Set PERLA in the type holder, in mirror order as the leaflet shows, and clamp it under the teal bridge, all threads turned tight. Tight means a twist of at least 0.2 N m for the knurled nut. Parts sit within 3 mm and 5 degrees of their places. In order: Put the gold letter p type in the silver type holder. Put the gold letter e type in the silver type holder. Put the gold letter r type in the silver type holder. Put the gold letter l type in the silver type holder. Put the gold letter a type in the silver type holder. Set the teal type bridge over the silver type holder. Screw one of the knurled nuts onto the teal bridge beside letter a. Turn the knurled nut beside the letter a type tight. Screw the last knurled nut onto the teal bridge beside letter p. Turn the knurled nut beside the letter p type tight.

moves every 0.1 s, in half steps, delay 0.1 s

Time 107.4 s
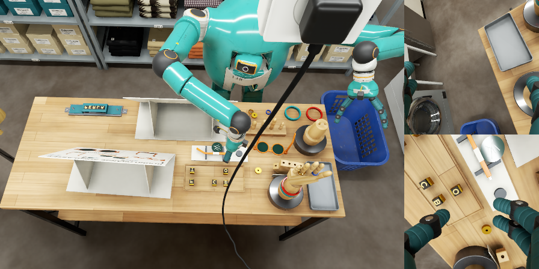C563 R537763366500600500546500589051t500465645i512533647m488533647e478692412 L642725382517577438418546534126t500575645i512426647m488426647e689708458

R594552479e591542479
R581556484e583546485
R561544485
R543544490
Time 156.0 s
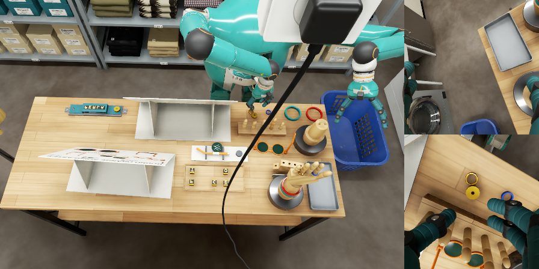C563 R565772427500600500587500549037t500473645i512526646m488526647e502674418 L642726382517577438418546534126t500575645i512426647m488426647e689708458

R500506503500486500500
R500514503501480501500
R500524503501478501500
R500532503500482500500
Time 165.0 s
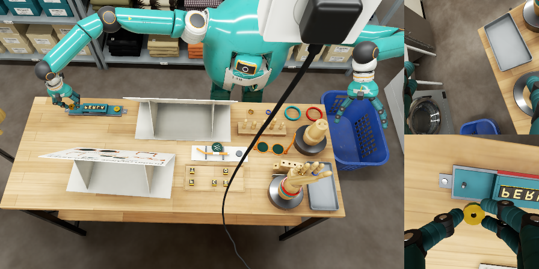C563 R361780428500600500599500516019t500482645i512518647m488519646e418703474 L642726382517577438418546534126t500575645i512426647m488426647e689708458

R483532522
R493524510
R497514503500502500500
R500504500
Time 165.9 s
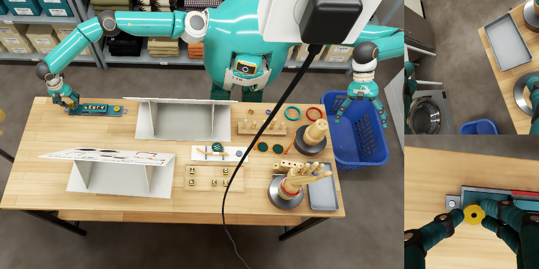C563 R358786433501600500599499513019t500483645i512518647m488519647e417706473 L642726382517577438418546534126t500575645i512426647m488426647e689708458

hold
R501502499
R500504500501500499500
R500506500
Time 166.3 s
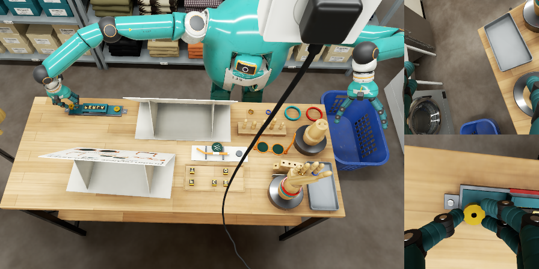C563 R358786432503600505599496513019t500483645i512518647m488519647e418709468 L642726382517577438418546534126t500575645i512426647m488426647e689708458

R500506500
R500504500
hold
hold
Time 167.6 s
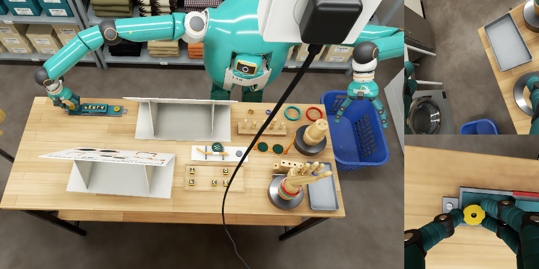C563 R358789432503600506599496513019t500483645i512518647m488519647e418711466 L642726382517577438418546534126t500575645i512426647m488426647e689708458

R501500501495546506500t500506498i500496499m500493498
R504500504491594510500t500508497i500495498m500492497
R506498503493612507500
R503500500497614503500t500509497i500496499
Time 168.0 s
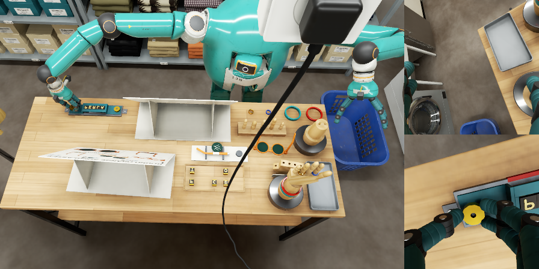C563 R359789432500600501595500469019t500482645i512517646m488518646e417707471 L642726382517577438418546534126t500575645i512426647m488426647e689708458

R503500500500614500500
R503498500500614500500e500496494
R501500499500614500500
R501500499500614500500
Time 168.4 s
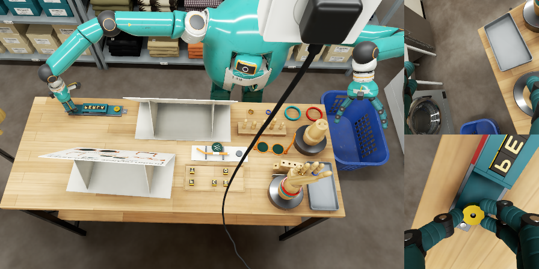C563 R359789432500600500538501407019t500482645i512517646m488517646e417706472 L642726382517577438418546534126t500575645i512426647m488426647e689708458

R501500499500614500500
R499500499500612500500
R499500499500612500500
R499500499499614501500
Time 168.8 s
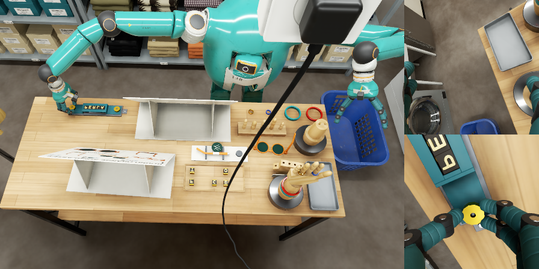C563 R359789432500600500455501411019t500482645i512517646m488517646e417706472 L642726382517577438418546534126t500575645i512426647m488426647e689708458

R499500499499614501500
R499500499500614500500
R497500500501614501500
R497500500501614501500
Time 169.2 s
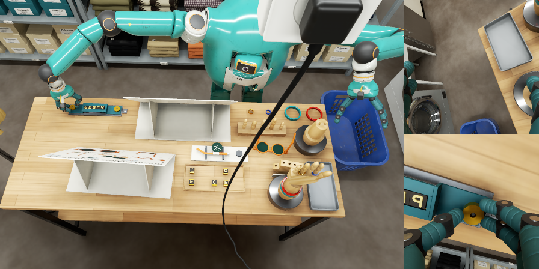C563 R359789432500600500403500476019t500482645i512517646m488517646e417706473 L642726382517577438418546534126t500575645i512426647m488426647e689708458

R497500500500614500500
R499500501500614500500
R499500501500614500500
R497500503500614500500
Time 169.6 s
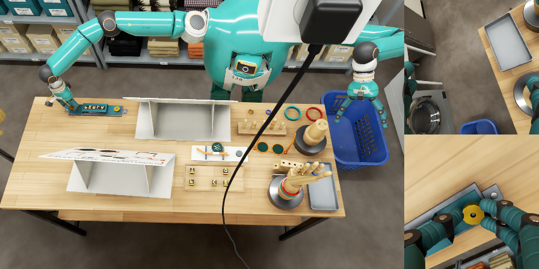C563 R359789432500600500419500558018t500482645i512517646m488517646e417706472 L642726382517577438418546534126t500575645i512426647m488426647e689708458

R497500503501614501500
R499500501501612501500
R500500503500614500500
R499500504500614500500
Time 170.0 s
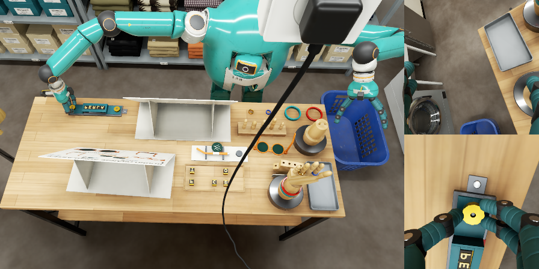C563 R359789432499600500492500600019t500482645i512517646m488517646e417706472 L642726382517577438418546534126t500575645i512426647m488426647e689708458

R500500503501614499500
R500500503501606499500
R500500503500566500500
hold
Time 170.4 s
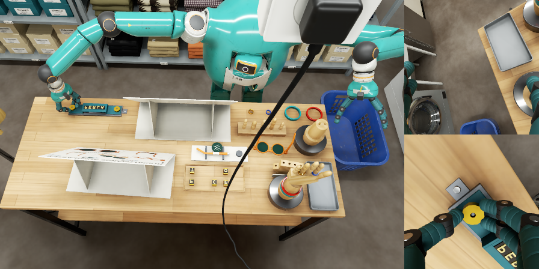C563 R359789432500600500565500576019t500482645i512517646m488517646e417707472 L642726382517577438418546534126t500575645i512426647m488426647e689708458

hold
hold
Rt500505498i500499500m500497499
R503498503501490499500t500499500i500499500m500499500
R503498503501448499500t500498500i500502500m500502500
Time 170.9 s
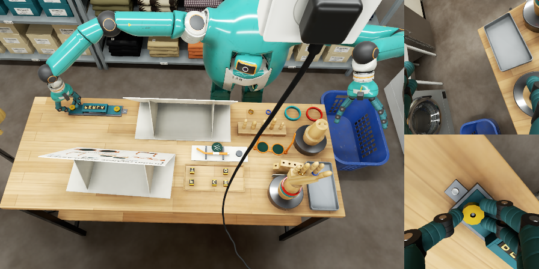C563 R359789432500600500568500574019t500481645i512517647m488518646e417706472 L642726382517577438418546534126t500575645i512426647m488426647e689708458

R501500501500404500500t500498500i500503500m500503500
R500500500500386500500
R500500500500382500500
R501500499500384500500
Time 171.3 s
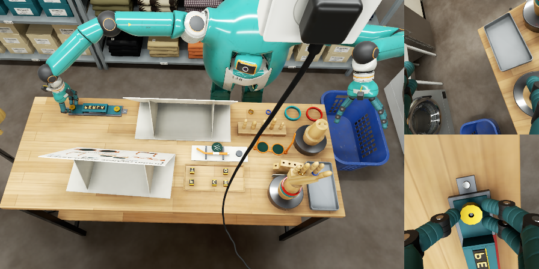C563 R359789432500600500504500600025t500478645i512520647m488520646e417707473 L642726382517577438418546534126t500575645i512426647m488426647e689708458

R501500501500384500500
R501500501500382500500i500501500
R500500500500382500500
R500500500500382500500
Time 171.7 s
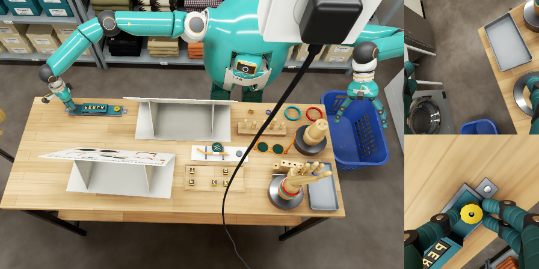C563 R359789432500600500425499566025t500478645i512521647m488520646e417707474 L642726382517577438418546534126t500575645i512426647m488426647e689708458

R500500500500384500500
R500500500500384500500
R500500500500384500500e501496496
R499500501500382500500
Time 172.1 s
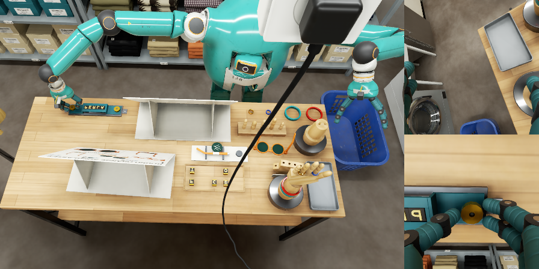C563 R359789432499600500401499484026t500478645i512521647m488520646e417707474 L642726382517577438418546534126t500575645i512426647m488426647e689708458

R499498499500382500500
R499500501501384499500t500499500m500501500
R500500500501384499500
R500502500500384500500
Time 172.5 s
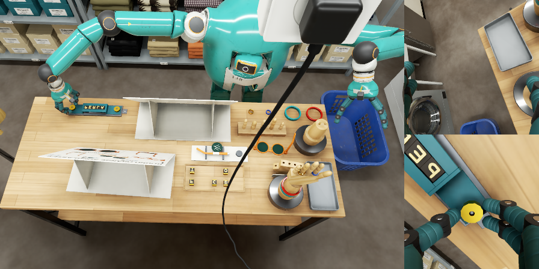C563 R359789432500600500451500413026t500478645i512521647m488521646e417707474 L642726382517577438418546534126t500575645i512426647m488426647e689708458

R500500500500384500500
R500500500500382500500
R500500500500382500500
R500500500500384500500
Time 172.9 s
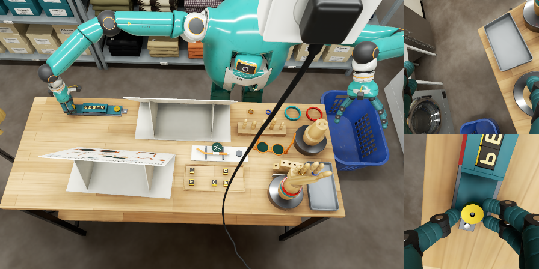C563 R359789432500600500537500407027t500477645i512521647m488521646e417707474 L642726382517577438418546534126t500575645i512426647m488426647e689708458

R500500500500382500500
R500500500500382500500
R500500500500384500500
R500500500500384500500e501496493
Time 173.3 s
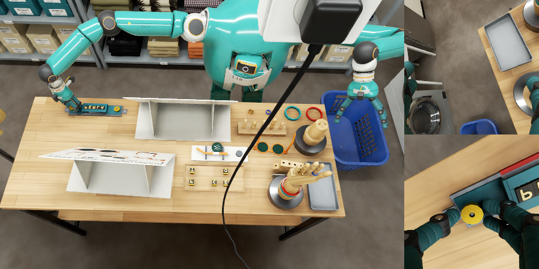C563 R359789432500600500595500470027t500477645i512521647m488521646e417708475 L642726382517577438418546534126t500575645i512426647m488426647e689708458

R499500499500392500500
R500498497500432500500
hold
hold
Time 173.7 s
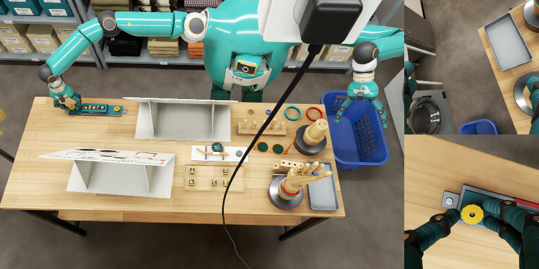C563 R359789432500600500595500532027t500477645i512521647m488521646e417707474 L642726382517577438418546534126t500575645i512426647m488426647e689708458

R500500500500500500500
hold
Rt500504500i500496500m500497500
R500502500500502500500t500505500i500495500m500496500
R500504500500504500500i500495500
Rt500499500i500496500m500496500
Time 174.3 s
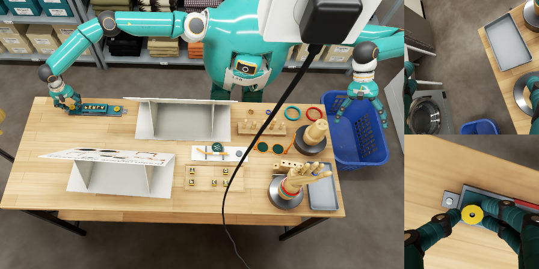C563 R359789432500600500595500532022t500480645i512518647m488519646e417707474 L642726382517577438418546534126t500575645i512426647m488426647e689708458

R501502501500510500500t500502499i500499499m500499500
R501500501500550500500t500506498i500497499m500498499
R500500500500592500500t500510497i500496498m500496498
R500500500500608500500t500510497i500495498m500495498
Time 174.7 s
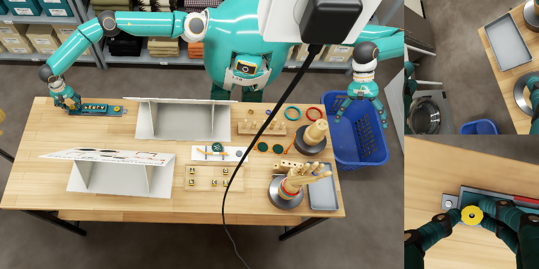C563 R359789432500600500599500515020t500480645i512516646m488518646e417707474 L642726382517577438418546534126t500575645i512426647m488426647e689708458

R500500500500612500500i500494498
R500500500500612500500m500494498
R500500500500614500500
R500500500500614500500
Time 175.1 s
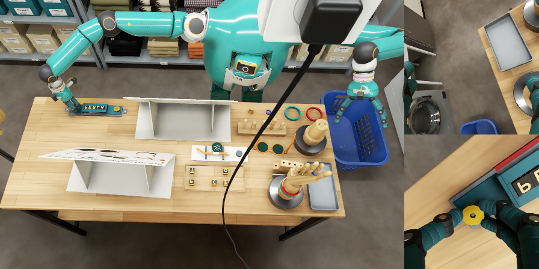C563 R359790432500600500577500437019t500482645i512516646m488518646e417708474 L642726382517577438418546534126t500575645i512426647m488426647e689708458

R500500500500612500500
R500500500500614500500
R500500500500614500500
R500500500500614500500
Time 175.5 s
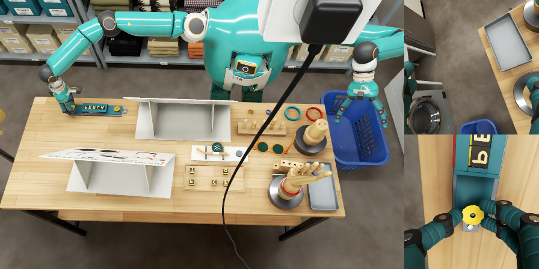C563 R359790432500600500502500400019t500482645i512516646m488518646e417708474 L642726382517577438418546534126t500575645i512426647m488426647e689708458

R500500500500612500500
R497500500500614500500e502496491
R497500500500614500500
R500500500500612500500
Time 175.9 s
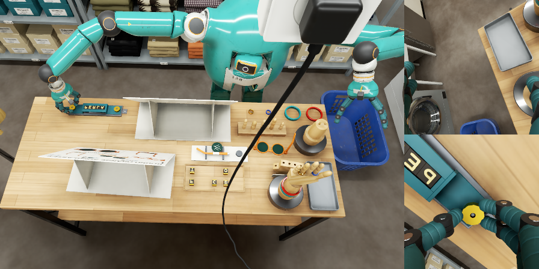C563 R359790432500600500426500433019t500481645i512516646m488517646e417707473 L642726382517577438418546534126t500575645i512426647m488426647e689708458

R499500501500612500500
R499500501501614501500
R499500501501614501500
R499500501500614500500
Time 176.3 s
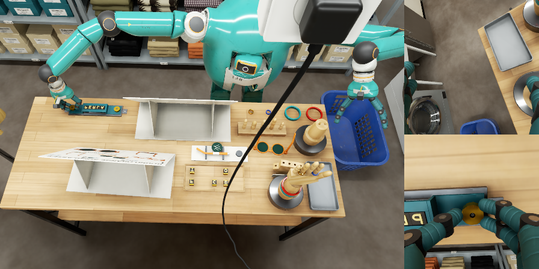C563 R359790432500600500401500512019t500481645i512516646m488517646e417707473 L642726382517577438418546534126t500575645i512426647m488426647e689708458

R499500501500612500500
R499500501500612500500
R500500503500612500500
R500500503501614499500
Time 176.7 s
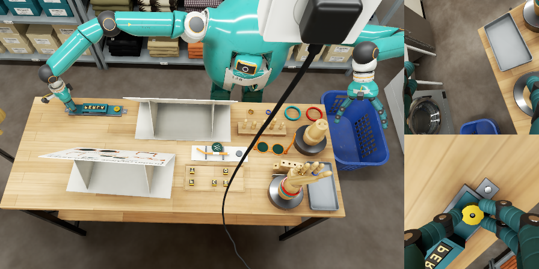C563 R359790432500600500444500583019t500481645i512516646m488517646e417707473 L642726382517577438418546534126t500575645i512426647m488426647e689708458

R500500503501614499500
R500500503501614499500e504496493
R500500503500606500500
R500500503501564501500
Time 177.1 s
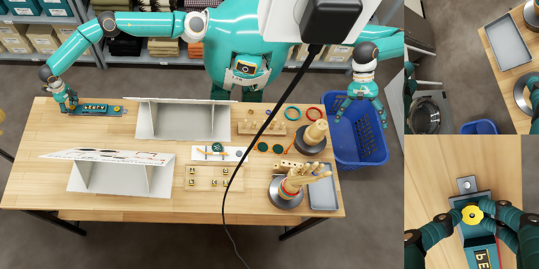C563 R359790432500600500527500596019t500481645i512516646m488517646e417707473 L642726382517577438418546534126t500575645i512426647m488426647e689708458

R500500503500522500500
R501500501501504499500
hold
Ri500496499m500496499
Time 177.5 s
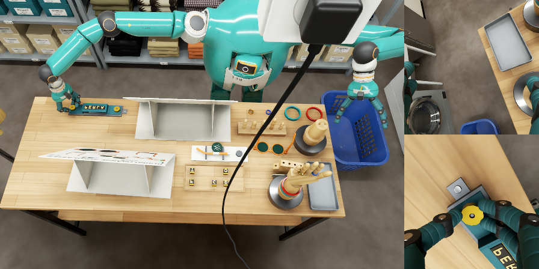C563 R359790432500600500554500584019t500481645i512516646m488517646e417707472 L642726382517577438418546534126t500575645i512426647m488426647e689708458

R501500501500498500500t500507497i500497499m500497499
Rt500502500i500499500m500499500
R501500501500488500500t500499500i500501500m500501500
R501500501500448500500t500498500i500502500m500502500
R501500501500408500500t500498500i500503500m500503500
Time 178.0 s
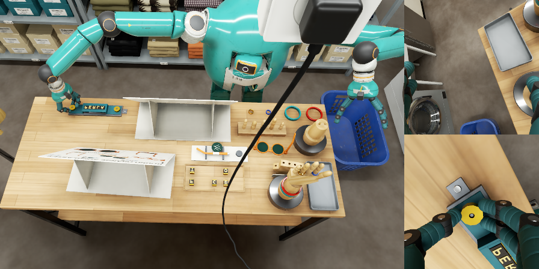C563 R359790432500600500551500586020t500479646i512516646m488517646e417707472 L642726382517577438418546534126t500575645i512426647m488426647e689708458

R500500500500392500500m500502500
R500500500500388500500
R501500499500386500500
R500500500500388500500t500500499
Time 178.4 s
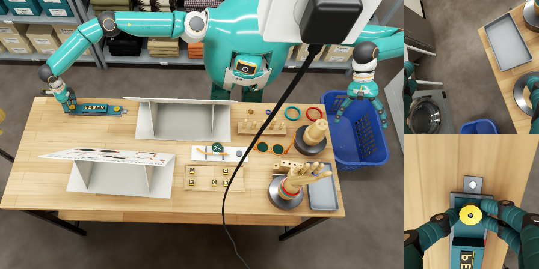C563 R359790432500600500477500597025t500477646i512519646m488520646e417707473 L642726382517577438418546534126t500575645i512426647m488426647e689708458

R500500500500386500500i500502500
R500500500500388500500m500501500
R500500500499388499500
R501500501499388499500i500501500
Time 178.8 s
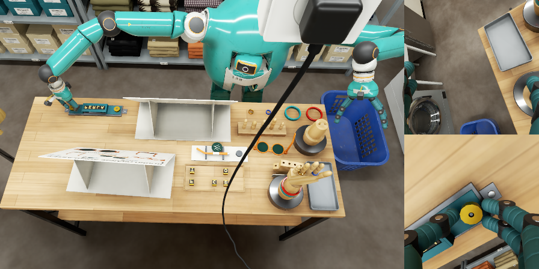C563 R359790432500600500411500546026t500477645i512520646m488520646e417707474 L642726382517577438418546534126t500575645i512426647m488426647e689708458

R500500500500386500500
R500500500500386500500e503496494
R500500500500386500500m500501500
R500498497500388500500
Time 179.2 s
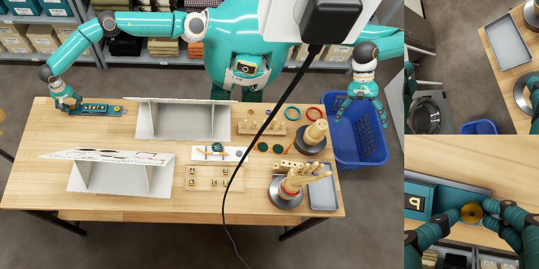C563 R359790432500600500407500463027t500477645i512521647m488521646e417707473 L642726382517577438418546534126t500575645i512426647m488426647e689708458

R499500501500388500500
R499500501500386500500
R499500501500388500500
R500500500500388500500
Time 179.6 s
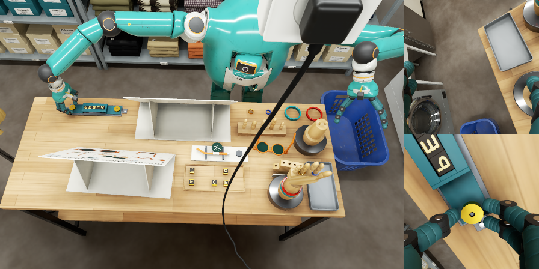C563 R359789432500600500468500405027t500477645i512521647m488521646e417707474 L642726382517577438418546534126t500575645i512426647m488426647e689708458

R500500500500388500500
R500500500500386500500
R500500500500386500500
R500500500500386500500
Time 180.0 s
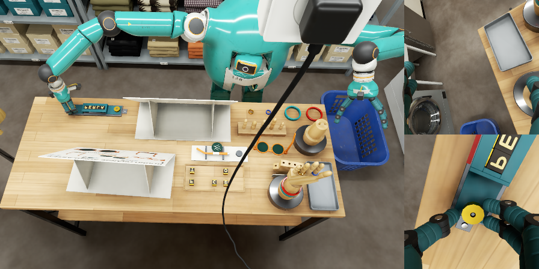C563 R359789432500600500551500414027t500477645i512521647m488521646e417708474 L642726382517577438418546534126t500575645i512426647m488426647e689708458

R501500499500388500500
R500500500500388500500
R500500500500386500500
R499500499500394500500e501498493
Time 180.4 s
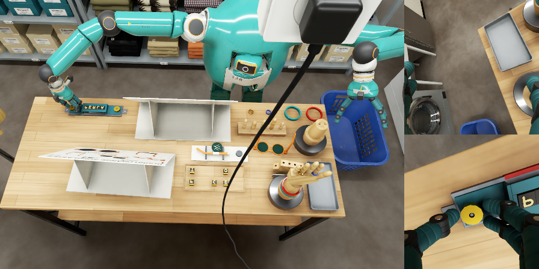C563 R359789432500600500598500482027t500477645i512521647m488521646e417708475 L642726382517577438418546534126t500575645i512426647m488426647e689708458

R500500500500434500500
hold
hold
hold
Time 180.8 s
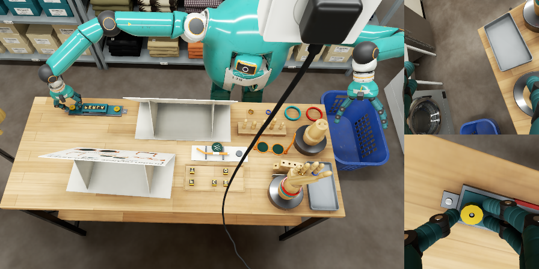C563 R359789432500600500595500533027t500477645i512521647m488521646e417708474 L642726382517577438418546534126t500575645i512426647m488426647e689708458

R500502500t500503500i500496500m500497500
R500502500500502497500t500504500i500495500m500496500
R499500501500504497500
R499500501500512500500t500499500i500496500m500496500
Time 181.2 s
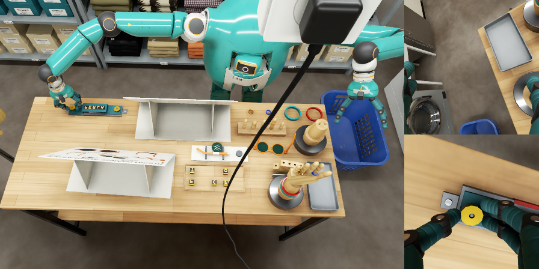C563 R359790432501600500595499531022t500479645i512518647m488519646e417708474 L642726382517577438418546534126t500575645i512426647m488426647e689708458

R500500500501550501500t500501500i500499500m500501500
R500500500501590501500t500504499i500498499m500498499
R499502499500608500500t500508497i500496498m500496498
R500500500500612500500t500508497i500494498m500494498
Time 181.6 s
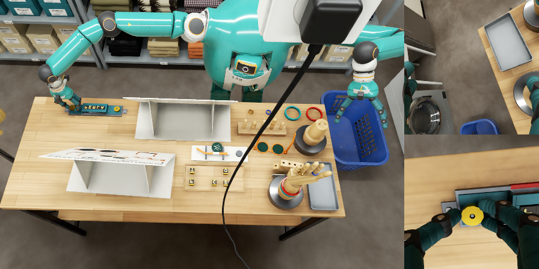C563 R359790432500600500599500485020t500480645i512516646m488519646e417708474 L642726382517577438418546534126t500575645i512426647m488426647e689708458

R500500500500614500500t500506498i500496498
R499500499500614500500i500495498
R499500499500614500500t500506498m500493498
R499500499500612500500
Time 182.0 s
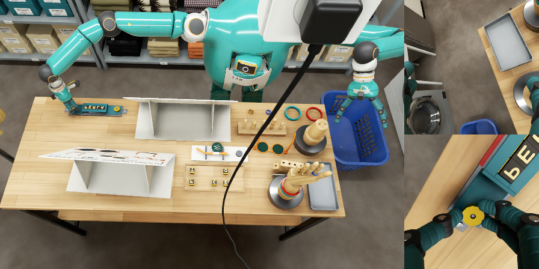C563 R359790432501600500553500415019t500481645i512515646m488518646e417708474 L642726382517577438418546534126t500575645i512426647m488426647e689708458

R497500500500614500500
R497500500501614501500
R497500500503614500500e502498491
R496500502500614500500
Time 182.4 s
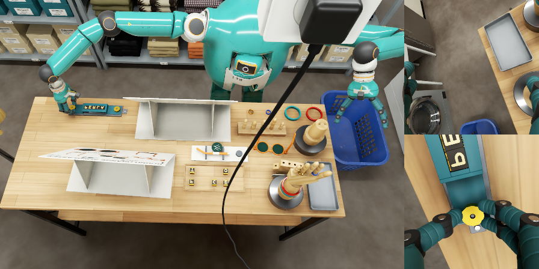C563 R359790432500600500471500404019t500481645i512515646m488518646e417708474 L642726382517577438418546534126t500575645i512426647m488426647e689708458

R496500502500614500500
R496500504501614501500
R496500504503612500500
R496500504500612500500
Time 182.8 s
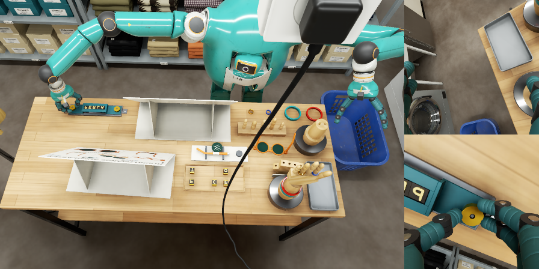C563 R359790432500600500408500460019t500481645i512515646m488518646e417707473 L642726382517577438418546534126t500575645i512426647m488426647e689708458

R497500506501614501500
R497500506503614500500
R499500504501612499500
R499500504500614500500e501494496
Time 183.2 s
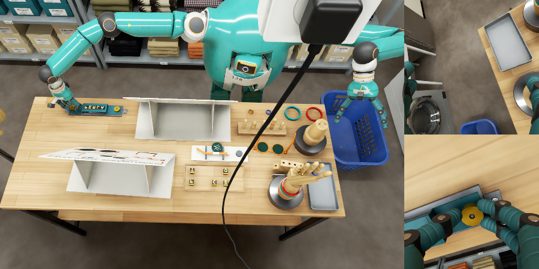C563 R359790432501600500410501543019t500480645i512515645m488517646e417708473 L642726382517577438418546534126t500575645i512426647m488426647e689708458

R500500506501614501500
R500500506503612500500t500508498i500497500m500495499
R500500506501612499500
R502500504501612499500
